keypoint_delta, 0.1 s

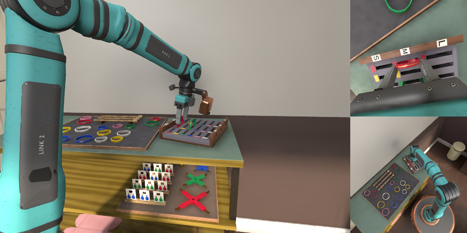R 23 254 868, -17 98 9, 46 0 89, 61. Camera 314, -1 27 96, 100 3 0

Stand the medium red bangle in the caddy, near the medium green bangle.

R489503506528505491523504483
